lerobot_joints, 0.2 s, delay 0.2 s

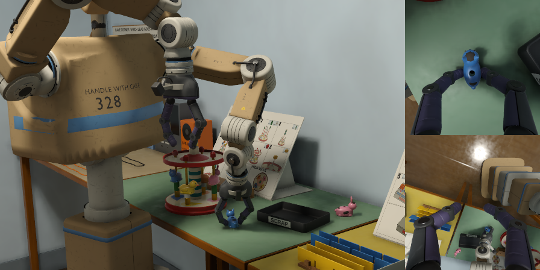R joints 135 6 -119 99 -60 40 5, 370 -109 1111, 0 0 -100, -100 4 0, 37, tips 0 -27 145, 0 27 146. L joints 85 12 -130 96 -67 5 40, 261 248 801, -27 26 -93, 69 73 0, 24, tips 0 20 146, 0 -20 146. Torso joints 550. Base. Camera 1138 -1079 1356, -58 79 -18, 81 59 -3
{"right_j1.pos": 135.3, "right_j2.pos": 6.1, "right_j3.pos": -119.0, "right_j4.pos": 98.9, "right_j5.pos": -59.5, "right_j6.pos": 40.0, "right_j7.pos": 4.7, "right_grip.pos": 29, "right_thumb_x.pos": 0.0, "right_thumb_y.pos": -26.9, "right_thumb_z.pos": 145.4, "right_index_x.pos": 0.0, "right_index_y.pos": 26.9, "right_index_z.pos": 146.2, "left_j1.pos": 85.1, "left_j2.pos": 11.6, "left_j3.pos": -129.7, "left_j4.pos": 96.0, "left_j5.pos": -66.7, "left_j6.pos": 4.6, "left_j7.pos": 40.2, "left_grip.pos": 19, "left_thumb_x.pos": 0.0, "left_thumb_y.pos": 19.9, "left_thumb_z.pos": 145.7, "left_index_x.pos": 0.0, "left_index_y.pos": -20.3, "left_index_z.pos": 146.1, "t1.pos": 550.5, "forward.pos": 0.0, "left.pos": 0.0, "turn_left.pos": 0.0}

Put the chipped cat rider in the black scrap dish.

{"right_j1.pos": 135.3, "right_j2.pos": 6.1, "right_j3.pos": -119.0, "right_j4.pos": 98.9, "right_j5.pos": -59.5, "right_j6.pos": 40.0, "right_j7.pos": 4.7, "right_grip.pos": 30, "right_thumb_x.pos": 0.0, "right_thumb_y.pos": -27.1, "right_thumb_z.pos": 145.5, "right_index_x.pos": 0.0, "right_index_y.pos": 27.7, "right_index_z.pos": 146.2, "left_j1.pos": 90.5, "left_j2.pos": 15.1, "left_j3.pos": -128.3, "left_j4.pos": 101.3, "left_j5.pos": -69.2, "left_j6.pos": 6.4, "left_j7.pos": 38.9, "left_grip.pos": 7, "left_thumb_x.pos": 0.0, "left_thumb_y.pos": 9.8, "left_thumb_z.pos": 142.2, "left_index_x.pos": 0.0, "left_index_y.pos": -5.0, "left_index_z.pos": 140.7, "t1.pos": 550.5, "forward.pos": 0.0, "left.pos": 0.0, "turn_left.pos": 0.0}
